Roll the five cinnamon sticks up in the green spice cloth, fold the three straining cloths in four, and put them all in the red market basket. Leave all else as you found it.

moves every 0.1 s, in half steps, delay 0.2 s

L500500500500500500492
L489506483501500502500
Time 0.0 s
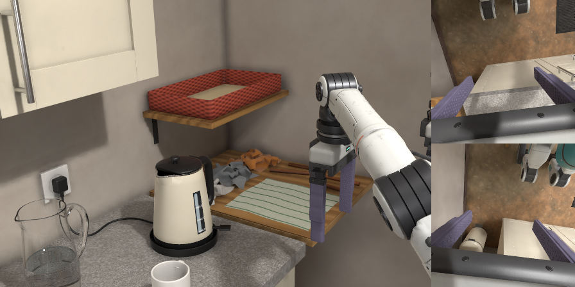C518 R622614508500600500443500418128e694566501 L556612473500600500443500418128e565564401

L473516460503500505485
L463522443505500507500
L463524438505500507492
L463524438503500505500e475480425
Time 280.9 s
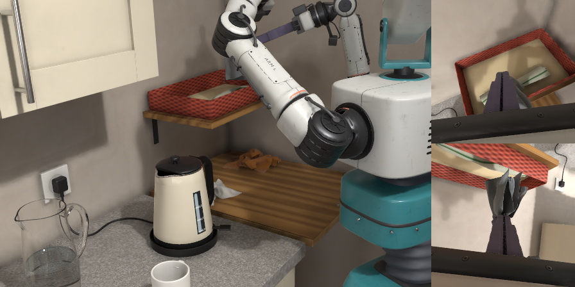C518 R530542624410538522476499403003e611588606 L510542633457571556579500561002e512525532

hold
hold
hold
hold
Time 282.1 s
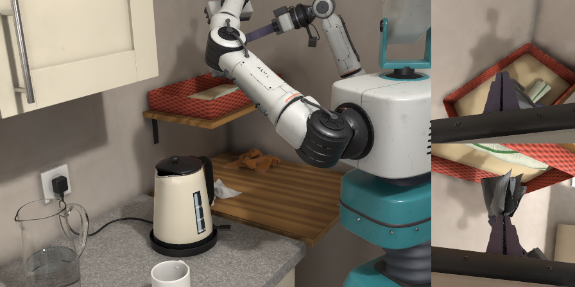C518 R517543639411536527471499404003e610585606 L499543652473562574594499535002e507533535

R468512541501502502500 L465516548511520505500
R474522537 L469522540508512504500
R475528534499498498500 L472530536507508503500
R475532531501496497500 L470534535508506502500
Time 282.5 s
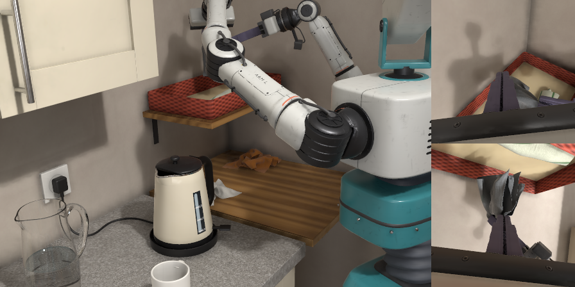C518 R508545649411535530468500405002e608581605 L492546663485556582598499518002e507540539

R478534527501496497500 L473536531508506502500
R483536521498498497500 L477538523507506503500
R486536505498496494500 L483538507501500502500
R485538486499494491500 L482538488496494501500
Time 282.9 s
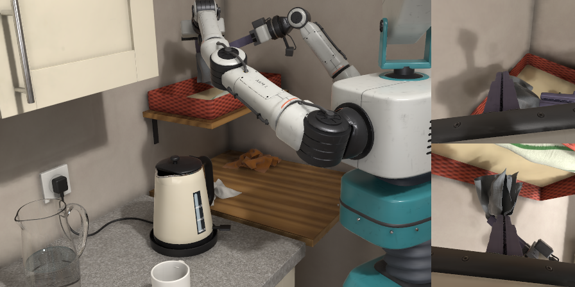C518 R503553656411537528470500405002e607580605 L486553669489551585599499513002e509546543

R485540474498492489500 L480540477494494499500
R482540471495492489500 L479540473494494499500
R480534470496494491500 L479536473492492498500
R481526469499496491500 L479528473491492497500
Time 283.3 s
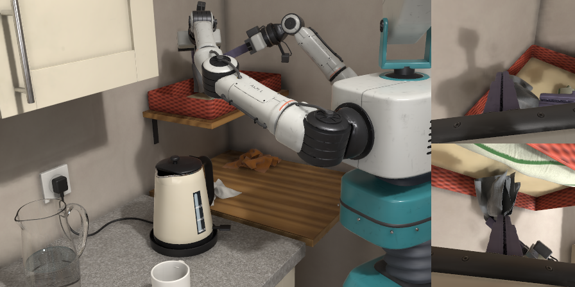C518 R499561653413543523474500403002e606580604 L483561667487553584599500515002e504550541

R481524469499498491500 L480522470490494500500
R480522467497498492500 L477522470490494500500
R480522467497498492500 L478522471491494497500
R480522467498496494500 L478522471491494497500
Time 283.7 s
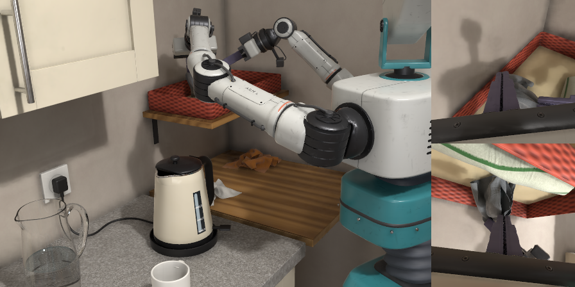C518 R495567647415549521476500403002e603579602 L478567661483559579598500520002e499551537

R480520467498496494500 L479522469491494497500
R480522470497498492500e495492493 L479522469492494498500
R480522470498498494500e496492498 L480524470492492498500
R481524472498498494500e494494495 L481526472491492497500
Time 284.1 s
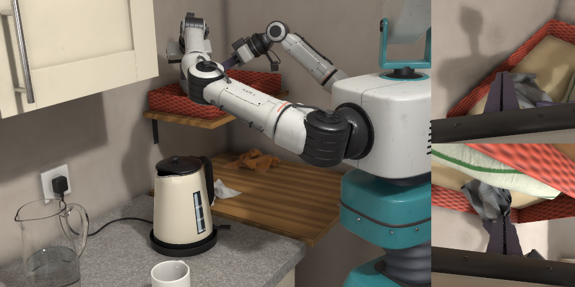C518 R490572640417553518478500402002e600579599 L473572654482564574597499524002e496551534

R481528469498500494500e494498495 L482526474491492497500
R480526470498500494500e495496493 L479528473492492498500
R481526472498500494500e494496492 L479528473492492498500
R482528474498500494500e493494493 L482526474493492497500
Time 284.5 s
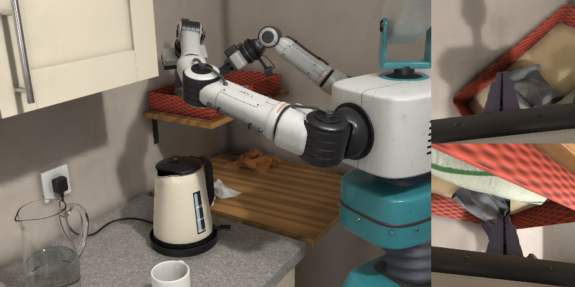C518 R486577634420557518478500402002e599578598 L469577648479569569595500530002e493552531

R481528472498500494500e494494492 L481526472493492497500
R482524474499498496500e494496492 L480526475492492498500
R490516485e497500495 L488516486
R498506497499500498500 L497506495
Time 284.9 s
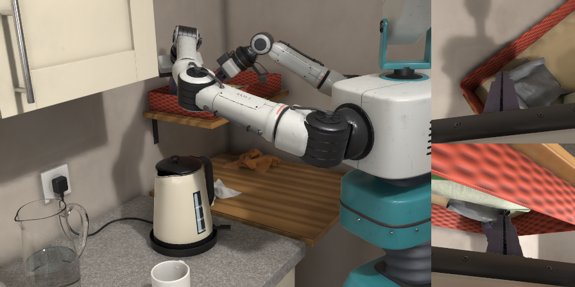C518 R482582628422561517478500402002e597576596 L465583643476573564594500535002e490554527

hold
hold
hold
L502504503
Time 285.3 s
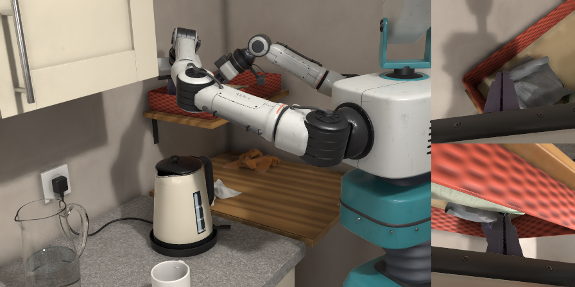C518 R480584626423562516479500402002e597576595 L463585641475574562593500537002e490554527

R500502500500500500510 L502508503500500500508
R500502500500500500507
hold
hold
hold
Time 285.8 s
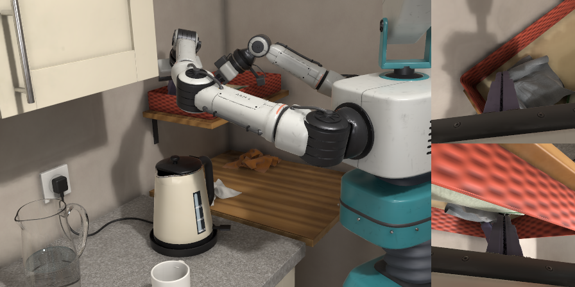C518 R480585627423562517479500402002e597576595 L463586641475574562593500537002e490554527

hold
R500500500500500500509 L500502500500500500509
hold
L500500500
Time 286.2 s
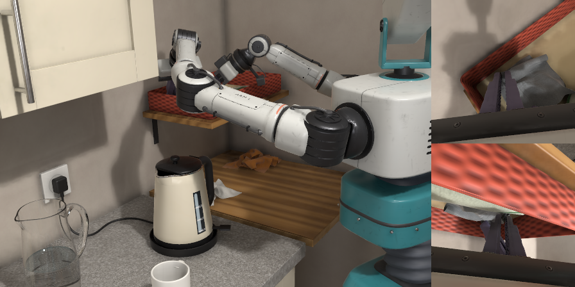C518 R480585626423562516479500402009e597576595 L463586641475574562593500537009e490554527

hold
R500498500 L500498500
R502486499 L502488499
R503472498 L502476496502502499500
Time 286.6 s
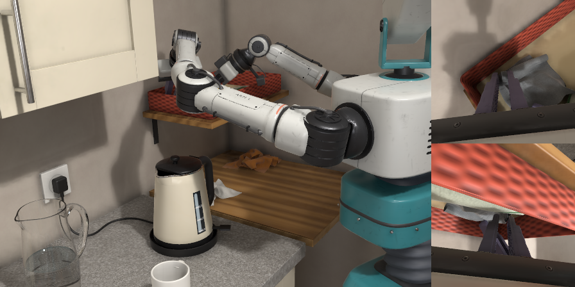C518 R480585626423562516479500402018e597576595 L463586641475574562593500537018e490554527

R505464497 L504468495503502501500
R509460496500500500503 L504466495503502501500
R523458494502502503503 L513468501504504502500
R538456496502504506503 L523470506507506503500
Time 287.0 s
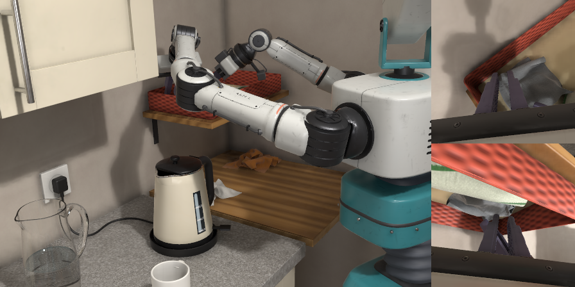C518 R481580626423562517479500402018e596573595 L464582640476574563593500536018e490553526

R552456498501504504503 L532468512507506503500
R561456497501504504503 L535468512507506503500
R567454495502504506500 L539470515507506503500
R564458495502504506500 L539472515507506503500
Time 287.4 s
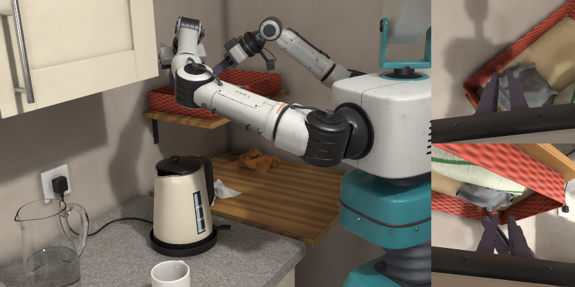C518 R489570625422559519476500403021e601575600 L468575642477570567594500533018e490551525

R539474497499502503500 L527482511
R514492500
R500500500
L497502499
